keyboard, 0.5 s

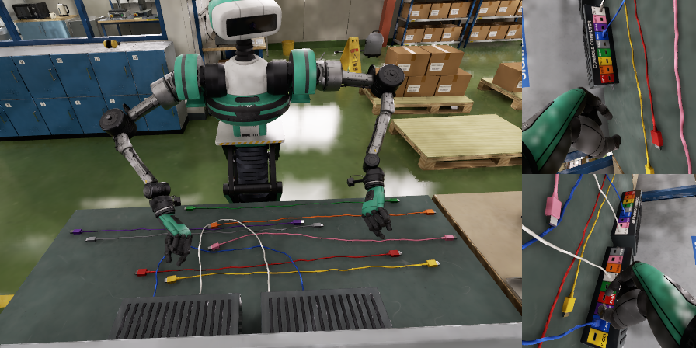R -286 707 542, -22 72 -66, 95 0 -31, 9, tips 16 30 124, 15 64 125, 6 43 74, -10 41 66, -22 39 60. L 369 688 622, 51 68 -53, 71 1 70, 17, tips 15 -24 124, 15 -69 125, 7 -43 74, -10 -40 66, -22 -39 60. Base. Camera 795, -2 59 81, 100 3 0

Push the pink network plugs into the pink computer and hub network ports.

R> d44 f8 w46 e19 L> d88 f20 w19 i1 q19 j1
